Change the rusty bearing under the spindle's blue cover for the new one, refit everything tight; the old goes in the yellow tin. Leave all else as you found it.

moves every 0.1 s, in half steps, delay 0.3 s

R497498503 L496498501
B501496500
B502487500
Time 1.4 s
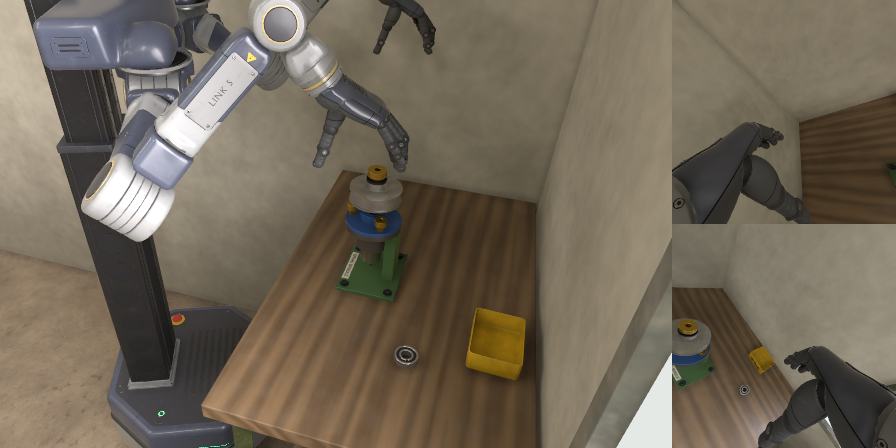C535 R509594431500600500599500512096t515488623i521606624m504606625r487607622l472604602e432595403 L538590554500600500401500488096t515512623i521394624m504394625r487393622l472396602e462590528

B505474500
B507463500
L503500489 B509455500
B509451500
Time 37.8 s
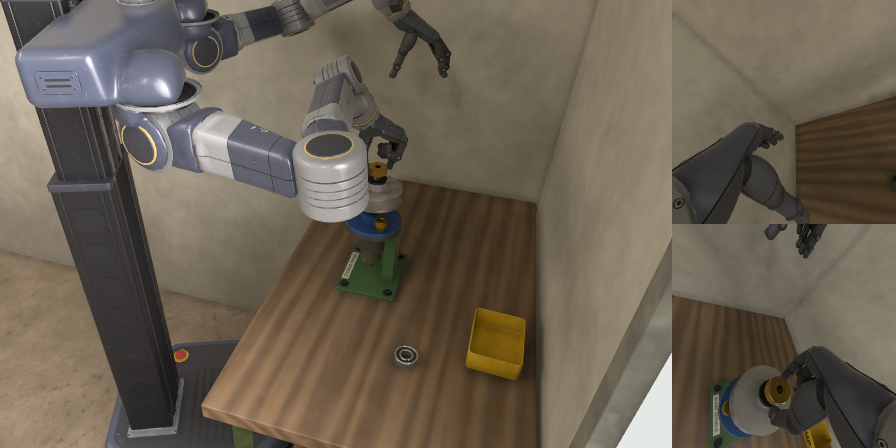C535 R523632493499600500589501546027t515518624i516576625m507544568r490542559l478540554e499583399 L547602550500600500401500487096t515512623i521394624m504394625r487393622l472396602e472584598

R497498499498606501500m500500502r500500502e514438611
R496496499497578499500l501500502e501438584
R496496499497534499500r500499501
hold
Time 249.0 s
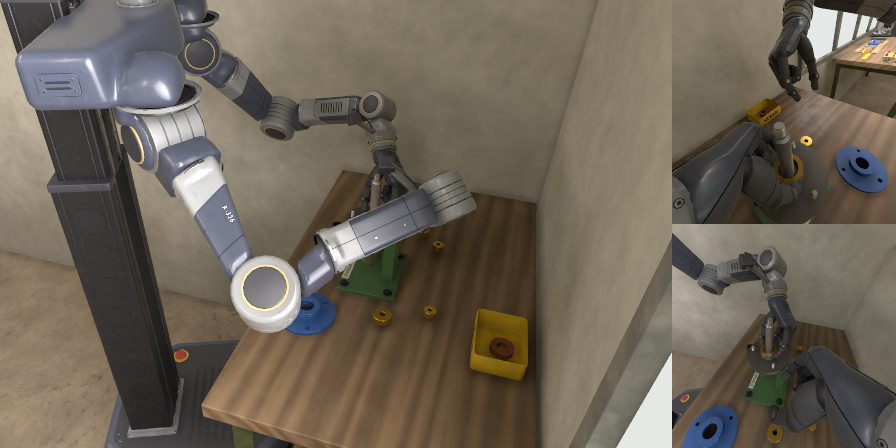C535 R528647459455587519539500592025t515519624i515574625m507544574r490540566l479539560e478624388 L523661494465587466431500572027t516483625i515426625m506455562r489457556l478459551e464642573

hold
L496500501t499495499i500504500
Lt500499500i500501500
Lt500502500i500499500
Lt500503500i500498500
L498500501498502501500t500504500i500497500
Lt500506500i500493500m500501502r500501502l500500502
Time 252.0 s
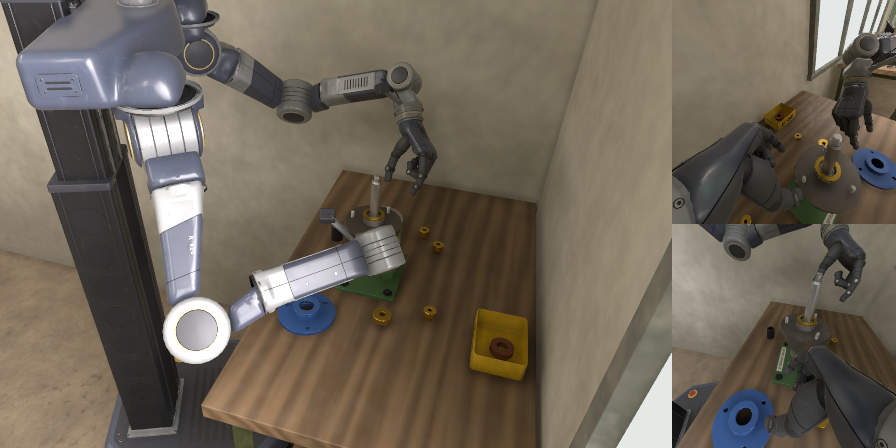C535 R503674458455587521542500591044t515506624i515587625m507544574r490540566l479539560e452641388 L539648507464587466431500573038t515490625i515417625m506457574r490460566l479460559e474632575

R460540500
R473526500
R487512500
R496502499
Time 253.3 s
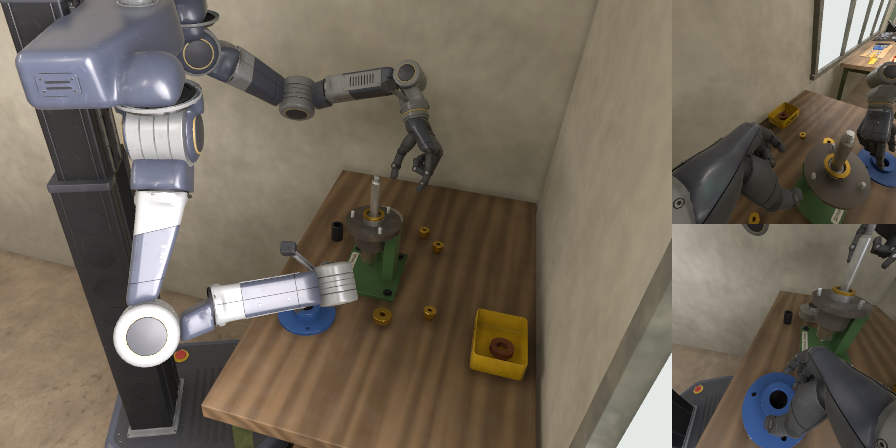C535 R488690458455587522543500590044t515506624i515587625m507544574r490540566l479539560e431648393 L542648509464587466431500573038t515490625i515417625m506457574r490460566l479460559e476629575

R498518501
R498510501
hold
hold
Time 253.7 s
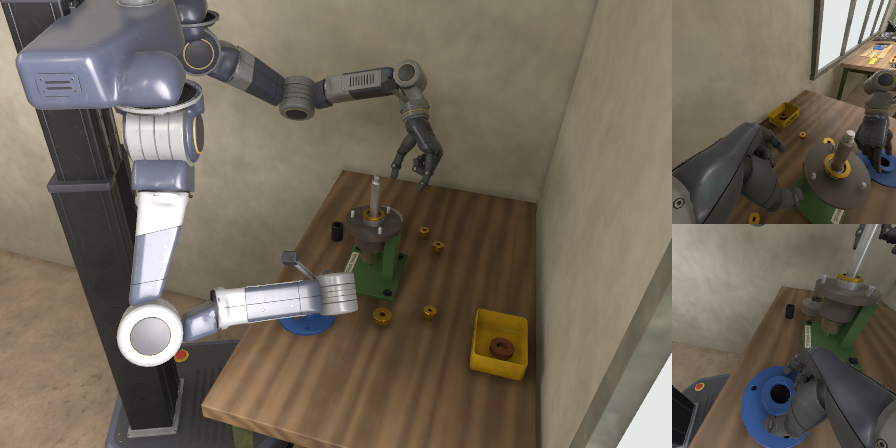C535 R488696458454586521543500591044t515506624i515587625m507544574r490540566l479539560e432649394 L542648509464587466431500573038t515490625i515417625m506457574r490460566l479460559e476629575

hold
Rt500506500i500494500
hold
Ri500494500
Rt500504500i500495500
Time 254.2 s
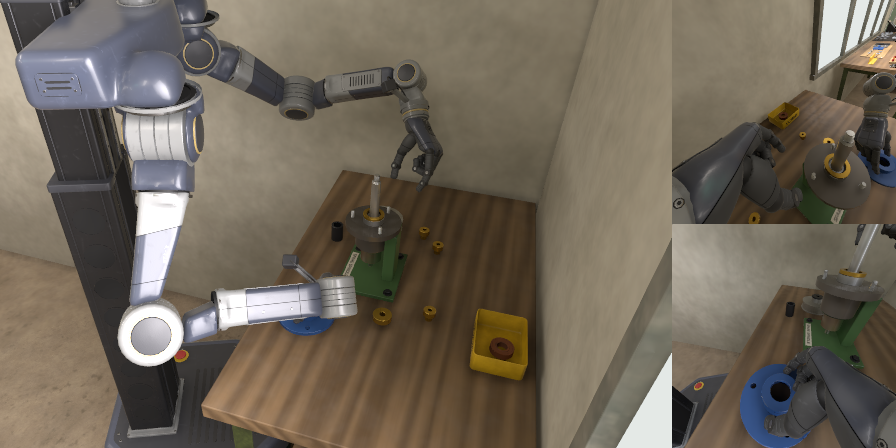C535 R488697458454586521543500591044t515506624i515587625m507544574r490540566l479539560e432649394 L542648509464587466431500573038t515490625i515417625m506457574r490460566l479460559e476629575

Ri500495500
Rt501515499i501485499m500500498r500501498l500500498
Rt501526496i502475496m500500497r500500497
Rt502529494i503472494m500500497l501500497
Rt502530494i503470493m500500497r500500497
Rm500500497r500500497l501501498
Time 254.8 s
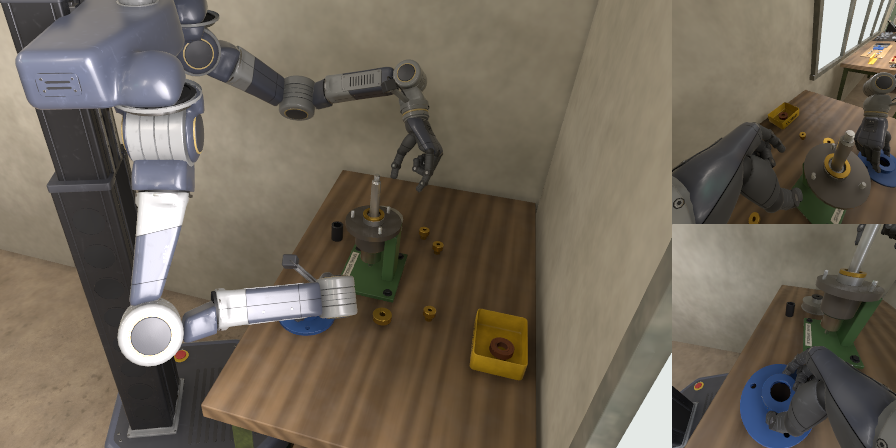C535 R488697458454586521542500591035t515512625i515580625m507544573r490540565l478540559e432649394 L542648509464587466431500573038t515490625i515417625m506457574r490460566l479460559e476629575

R498500501m500500497l501500498
Rm500500497r500500497l500500498
hold
R498490501m500500497r500501497l500500498 L497498509
R500474500 L495498525
R504454507m500500497l500501498 L492496542
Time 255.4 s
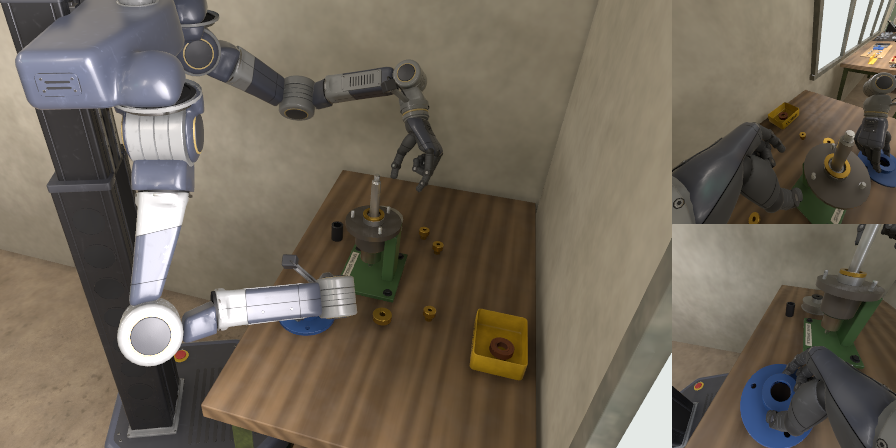C535 R488697458454586521543500590033t515513625i515579625m507544568r490540560l479540555e431649394 L542648509464587466431500573038t515490625i515417625m506457574r490460566l479460559e476629575

R509434514 L490494560
R514418519500498500500t504530493m500501498r500501499l500501498 L488494569
R517414520500496500500 L488496569e484494528
R517416520 L489496558
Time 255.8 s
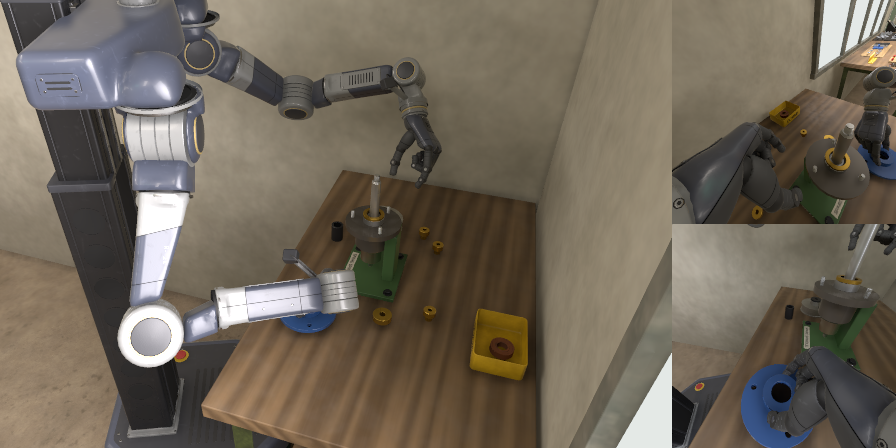C535 R489693458454586521543501591033t514513625i515579625m507544565r490540558l479540553e432649394 L541648514465587466431500573038t515490625i515417625m506457574r490460566l479460559e474630577

R517416520502498499500r499501499l500501499 L492496542
R517416520e560476483 L495496525
R517416520500498500500e564470482 L495498510
R519416519500498500500e565466488
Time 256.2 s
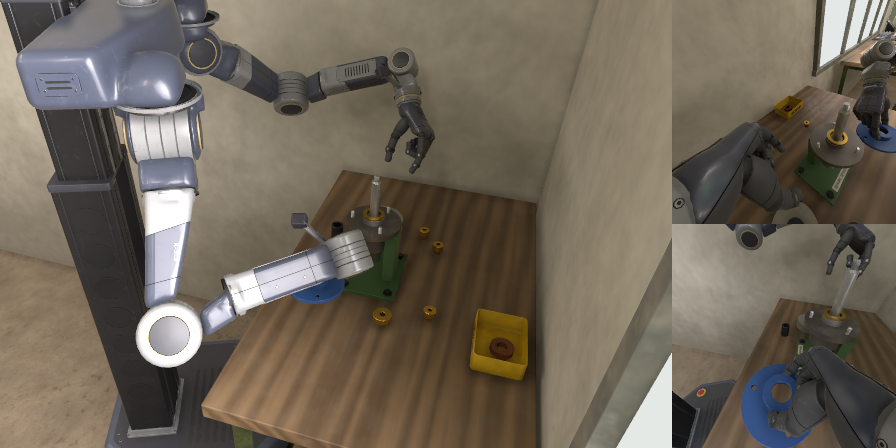C535 R492675462454586520541501591034t514513624i515579625m507545563r490541557l478541551e441646391 L539647529465587466431500573038t515490625i515417625m506457574r490460566l479460559e470629583

R519416519500498500500e567464492
R517418520500498500500e567460493
R517418520t505530494r500501500e566456496
R519416519503498501500e565454498
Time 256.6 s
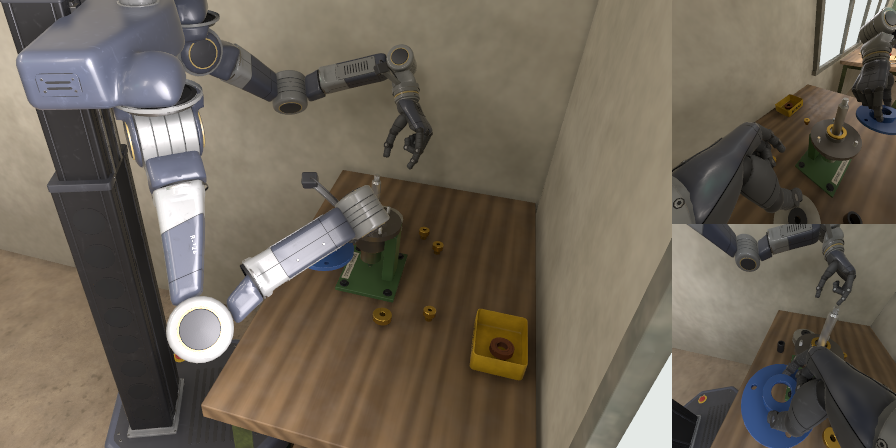C535 R497657467454587519539501592034t514513624i515579625m507545563r490542556l478542551e455640388 L539647532465587466431500573038t515490625i515417625m506457574r490460566l479460559e470629584

R519416521e564452503
R523422526500496500500e566450511
R531430532e567448521
R541448544500496500500e567454531
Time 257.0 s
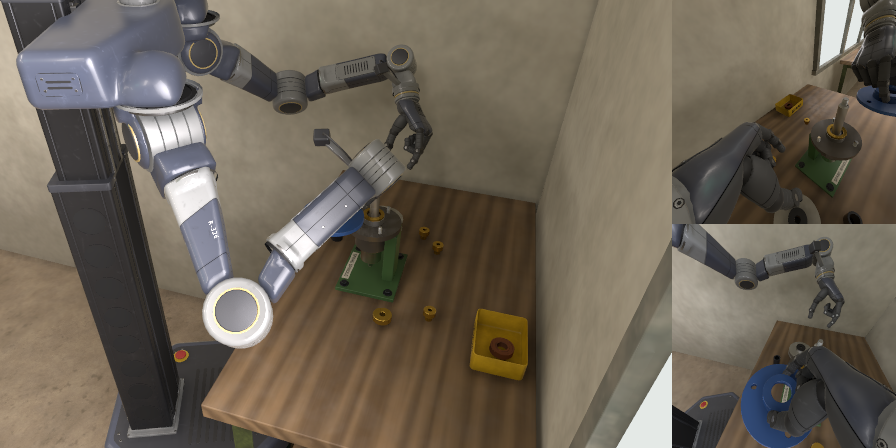C535 R501640471453586519538500593034t514513624i515579625m507545563r490543556l478542550e469631387 L539647532464587466431500573038t515490625i515417625m506457574r490460566l479460559e470629584

R548472554500494500500e564462545
R554494558500494500500e556474551
R554508558502494499500e548482554
R547514548502494499500e538488549
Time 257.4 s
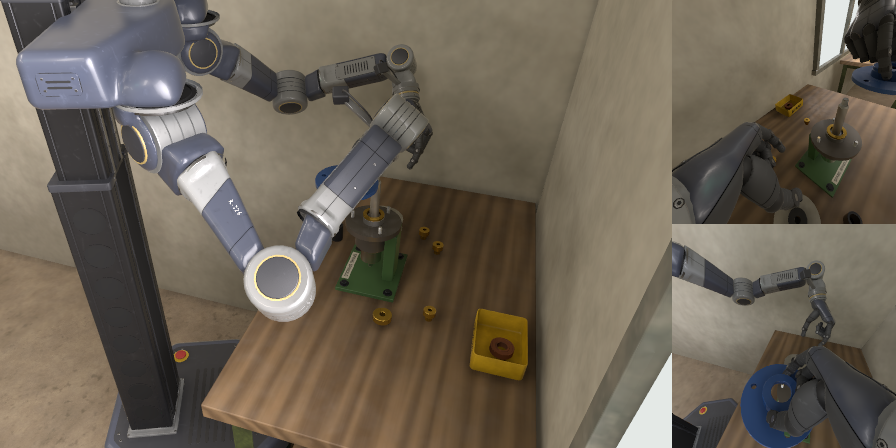C535 R509625478453586517535501594034t515513625i515579625m507545563r490543556l478542550e484620391 L539647532465587466431500573038t515490625i515417625m506457574r490460566l479460559e470629584

R534512535e527490538
R519506521499498498500
hold
R498496501
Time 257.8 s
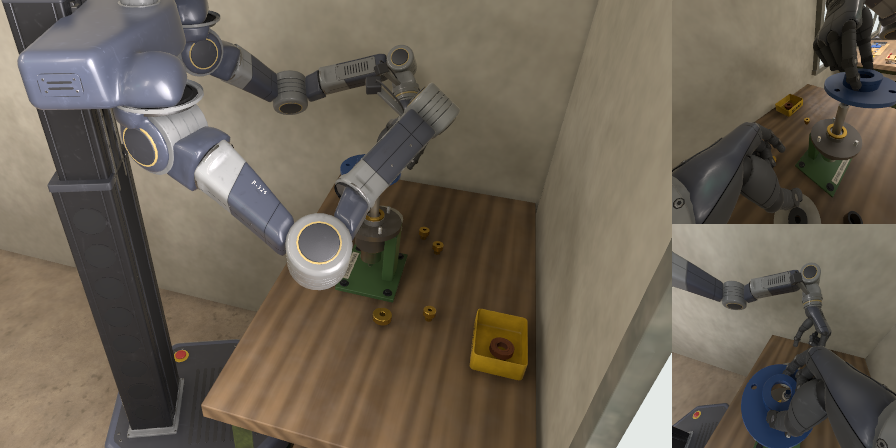C535 R521627491451586515530500595034t515513625i515579625m507545563r490543556l478542550e495615403 L539647532464587466431500573038t515490625i515417625m506457574r490460566l479460559e470629584

hold
hold
hold
hold
